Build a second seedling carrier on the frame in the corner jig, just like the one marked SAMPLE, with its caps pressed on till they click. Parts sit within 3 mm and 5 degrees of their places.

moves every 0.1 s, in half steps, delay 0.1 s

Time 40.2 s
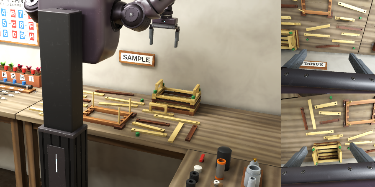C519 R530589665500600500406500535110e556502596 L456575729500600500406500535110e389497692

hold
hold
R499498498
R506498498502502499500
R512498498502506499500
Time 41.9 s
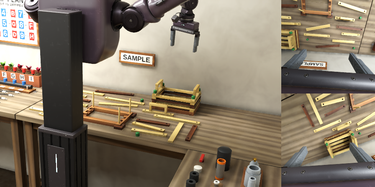C519 R555591658497599515421489560110e559513573 L456575729500600500406500535110e389497692

R527524481507514506500
R522528483507510508500e509544478
R513534484505508509500e512550481
R506540487503508509500e514552486
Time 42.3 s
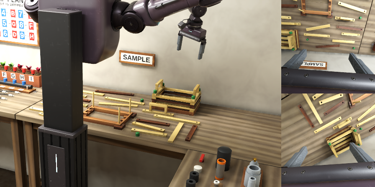C519 R560598655492598520427481566110e560522567 L456576729500600500406500535110e389497692

R500542494503506509500e515552494
R495542498503502509500e516554496
R487544500503498509500e515556501
R481546505501496508500e518554513
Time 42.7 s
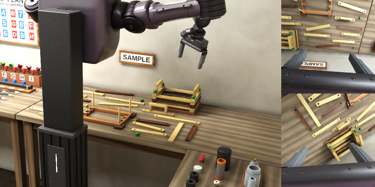C519 R560608654485596523430473567110e563534565 L456575729500600500406500535110e389497692

R478546510500494506500e518552521
R474542512500492504500e517546523
R473540512499490503500e518540525
R471540513499488503500e518538532
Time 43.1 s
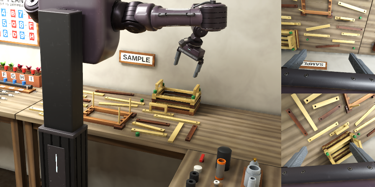C519 R555618657479596521428471562110e566543569 L456575729500600500406500535110e389497692

R473536514498486501500e516530537
R474532512497486497500e514522537
R478530508494486496500
R481528507494484496500
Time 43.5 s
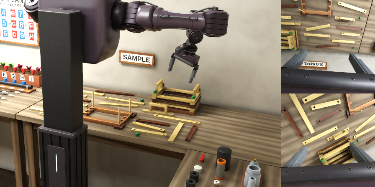C519 R550626660478596516421473555110e569549576 L456575729500600500406500535110e389497692

R486524507495484493500e511512536
R491522505497486491500e510498537 Le506500504
R497518503496486489500e508492538 Le505504502
R501514502493486488500e508492538
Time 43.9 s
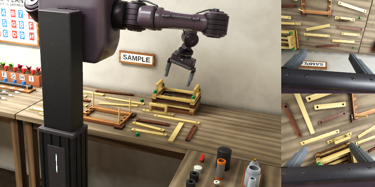C519 R548631662481598511415478548110e570550582 L456576729500600500406500535110e389496693

R506512500493486488500e508488538 Le507504502
R508512499494488489500e505486530
R512506498496490489500e502486527
R511504496496492489500e503486525 Le506500504
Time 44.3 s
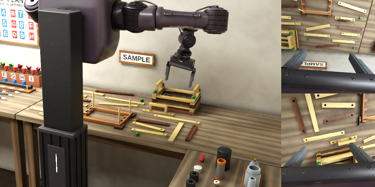C519 R550634663489599505409488539110e572547588 L456575729500600500406500535110e389497693

R511504496496492489500e501490525
R511502496497494491500e499488522
R509500497497494493500e501488515
R509498497497496493500e500490517
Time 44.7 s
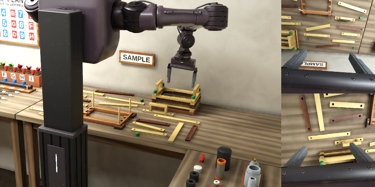C519 R554635662497600502406497534110e572544592 L456575729500600500406500535110e389497693

R507500495496498495500e501492515
R503498497e500494511
R499498498499498498500
hold
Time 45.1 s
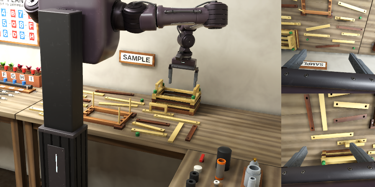C519 R555635661500600500406500533110e572543594 L456576729500600500406500535110e389497693

hold
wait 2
R497498497
R494496496
hold
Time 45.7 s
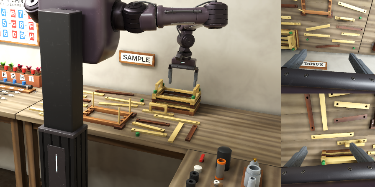C519 R555635661500600500405500532110e572543594 L456575729500600500406500535110e389497693

hold
hold
R495514487500500500460 L494512500500504500460
R491534469500500500460 L489528504500510500460
R484562444500500500460 L481550511500518500460e495516515
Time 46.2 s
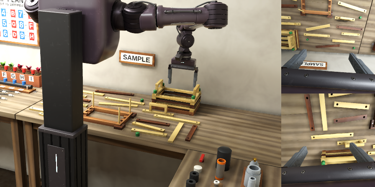C519 R554637659500600500405500532110e572545591 L455578729500600500407500537110e388499694

R480586422 L473570521500528500460e492522520
R476598407 L464592528500538500460e489534528
R475600398502502499460 L457608533499546498463e482554539
R474598403502502499460 L453616539501550497500e476574545
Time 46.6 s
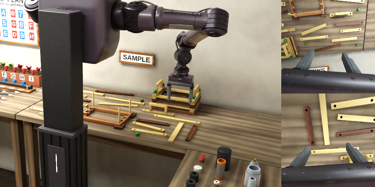C519 R550657642500600500405500532077e570550579 L449595735499600500419500559070e385506700

R477592415500500500467 L448618543502554499500e474588546
R483572438 L447618546502556499500e479592540
R490546463e501508502 L448618545500556500500e481590535
R496522482e500508500 L450618542500556500500e487590528
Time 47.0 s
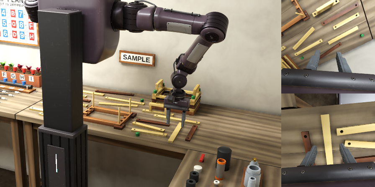C519 R546676625500600500406500533043e569553577 L438622744500600500450500587042e379526708

L450616542502556499500e490588519
L450616542502556499500e497586514
L450616542502554499500e508584510
L453616541502554499500e518582504
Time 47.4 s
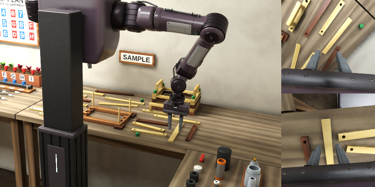C519 R546677624500600500406500533037e569553577 L427649754500600499491501600042e378545712

L458610537502550499500e529578504
L466592530501540497500e530568500
L474572522501532497500
L485546516502522499500
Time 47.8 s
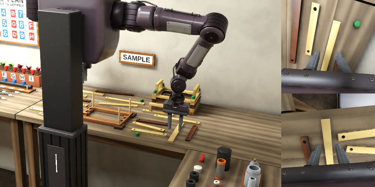C519 R546678624500600500406500533037e569553577 L418672762500600499525501597042e384560712

L490524508502514499500
L496510501
hold
hold
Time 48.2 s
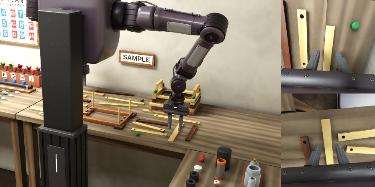C519 R546678624500600500406500533037e569553577 L417678764500600500534500594042e386563711

hold
L497498499500500500500
L497500499
L499510498
L499520496
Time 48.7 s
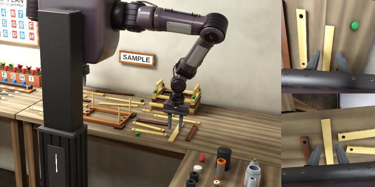C519 R546677624500600500406500533037e569553577 L417679764500600500533500594042e386564711

L499524496
L499522498
L499516496
L499510496500500500460
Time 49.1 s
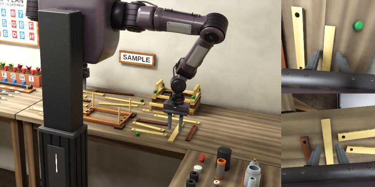C519 R546678624500600500406500533037e569553577 L417684764500600500534500594042e389568710

L497502499500500500460
L497500497500500500460
hold
L497498499500500500465
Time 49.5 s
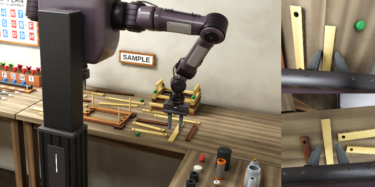C519 R546678624500600500406500533037e569553577 L417685764500600500533500594024e389568710

hold
L499496496
L498480494
L501458491
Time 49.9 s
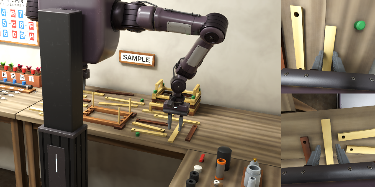C519 R546678624500600500406500533037e569553577 L417683764500600500534500594023e388567711

L510430471
L523408447
L536400420500500500500
L546406395
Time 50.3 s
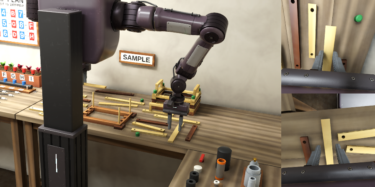C519 R546677624500600500406500533037e569553577 L422665753500600500533500594023e375553711

L552432382
L557462378
L558484376e515498505
L556496377e531506508
